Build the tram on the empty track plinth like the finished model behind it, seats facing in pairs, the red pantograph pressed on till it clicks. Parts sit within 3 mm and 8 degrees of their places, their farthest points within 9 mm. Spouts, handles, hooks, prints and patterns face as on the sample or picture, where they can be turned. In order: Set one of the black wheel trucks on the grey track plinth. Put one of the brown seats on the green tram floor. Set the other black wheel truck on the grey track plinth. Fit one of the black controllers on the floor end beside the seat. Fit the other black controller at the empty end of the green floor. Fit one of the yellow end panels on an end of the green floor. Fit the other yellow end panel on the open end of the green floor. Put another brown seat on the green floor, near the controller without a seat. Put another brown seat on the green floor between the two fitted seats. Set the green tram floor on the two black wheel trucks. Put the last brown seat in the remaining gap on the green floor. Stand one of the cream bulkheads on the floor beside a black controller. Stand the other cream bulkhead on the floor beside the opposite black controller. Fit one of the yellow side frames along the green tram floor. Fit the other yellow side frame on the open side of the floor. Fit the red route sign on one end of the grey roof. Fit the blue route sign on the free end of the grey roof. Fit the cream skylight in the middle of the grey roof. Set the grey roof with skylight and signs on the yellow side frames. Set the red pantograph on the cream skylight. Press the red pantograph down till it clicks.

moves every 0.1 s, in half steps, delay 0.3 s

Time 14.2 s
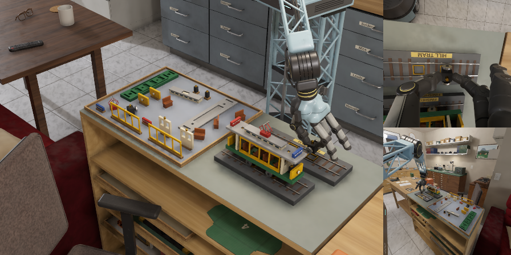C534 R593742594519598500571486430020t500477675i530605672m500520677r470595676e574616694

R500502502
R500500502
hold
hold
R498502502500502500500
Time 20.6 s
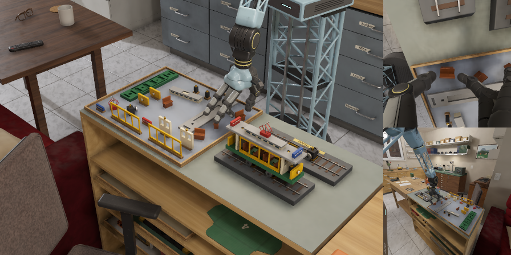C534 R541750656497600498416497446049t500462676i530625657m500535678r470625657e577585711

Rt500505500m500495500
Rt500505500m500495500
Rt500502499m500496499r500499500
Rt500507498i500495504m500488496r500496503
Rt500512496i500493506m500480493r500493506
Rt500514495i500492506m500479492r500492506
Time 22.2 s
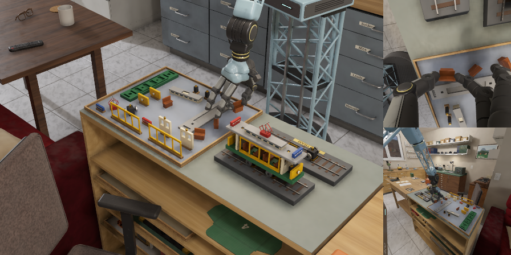C534 R538743659497600498415496448032t500471676i530604672m500526678r470603672e576579717

R417498581506548506500e492504500
R419498579506548504500e488506498
R419500579508548504500e480510498
R417500579508548504500e476512496
R419500579508548504500e472514496
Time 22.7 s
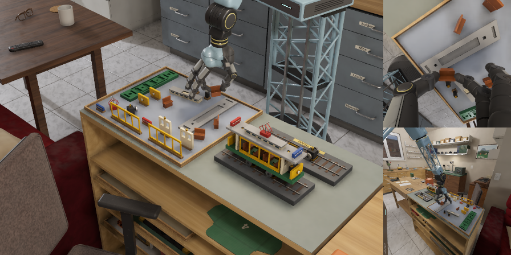C534 R518739679493600503402494481032t500471676i530596676m500526678r470596676e573575721

R419498579506548502500e468516496
R417498579506548502500
R417498579508548502500
R417500579508548500500
R419500577508546500500
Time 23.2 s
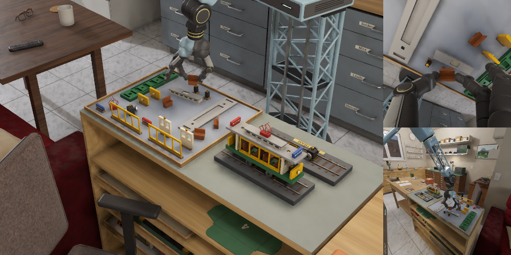C534 R498739700495599511403492523032t500471676i530596676m500526678r470596676e565578721

R421504577506542500500
R425510571506536500500
R439520561504524500500
R454528545502512500500
R474530526
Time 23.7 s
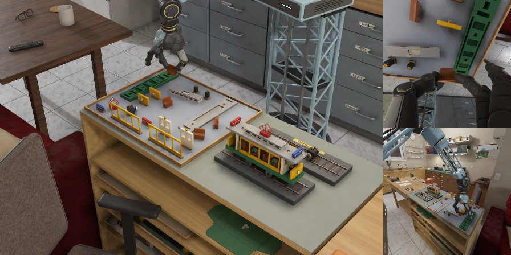C534 R479739718500598518418490557032t500471676i530596676m500526678r470596676e553585720

R488526510
R498518502
R500510500
hold
hold
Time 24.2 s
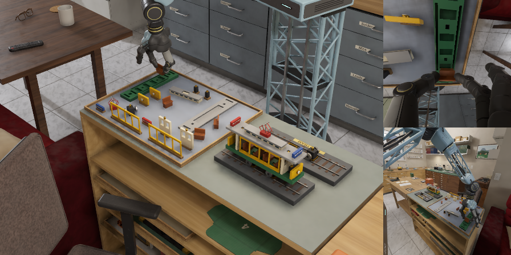C534 R467745730504598520428489569032t500471676i530596676m500526678r470596676e542592721

hold
hold
R500504500500502500500
R500510498
R500512498
R500512498500500498500
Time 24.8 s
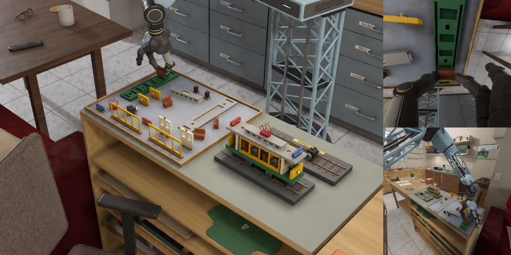C534 R467747730503598520428489568032t500471676i530596676m500526678r470596676e542593721

R502510496498500500500
R502508494494500502500
R502506500484500506500
R502508508476500508500
R502508512476500508500
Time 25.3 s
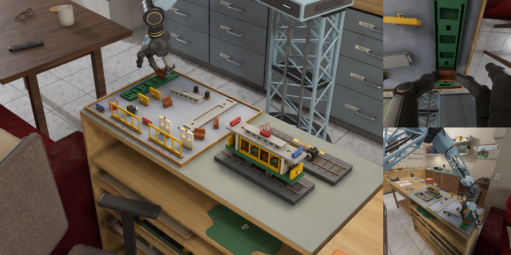C534 R467749730504598519429489569032t500471676i530596676m500526678r470596676e540594720

R502510508482500506500
R500512504486500504500
R500510504490500502500t500514496i500499501m500478493r500499500
hold
hold
